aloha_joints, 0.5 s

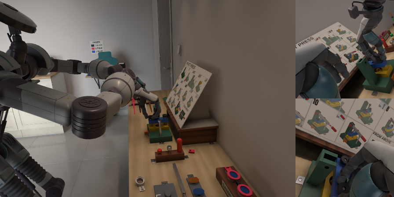R joints 98 29 -82 109 40 -96 90, 722 0 119, 0 0 -100, 97 -26 0, 18, tips 19 36 153, 34 74 155, 9 74 154. L joints 67 73 -52 122 74 -24 3, 670 220 177, 36 -34 -87, -64 59 -49, 54, tips 22 -21 153, 34 -95 155, 9 -95 154. Torso joints 472. Base. Camera 627 -1089 580, 7 95 -31, 99 -10 -6
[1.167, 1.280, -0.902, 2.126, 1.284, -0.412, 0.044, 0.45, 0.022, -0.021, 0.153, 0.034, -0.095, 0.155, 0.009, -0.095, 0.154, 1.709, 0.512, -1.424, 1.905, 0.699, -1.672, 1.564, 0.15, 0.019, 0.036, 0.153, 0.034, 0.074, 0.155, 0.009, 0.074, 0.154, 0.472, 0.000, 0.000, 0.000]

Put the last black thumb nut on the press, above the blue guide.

[1.167, 1.280, -0.902, 2.125, 1.285, -0.412, 0.043, 0.34, 0.022, -0.027, 0.153, 0.034, -0.090, 0.155, 0.009, -0.089, 0.155, 1.709, 0.512, -1.425, 1.904, 0.698, -1.673, 1.563, 0.17, 0.019, 0.035, 0.153, 0.034, 0.075, 0.155, 0.009, 0.075, 0.154, 0.472, 0.000, 0.000, 0.000]
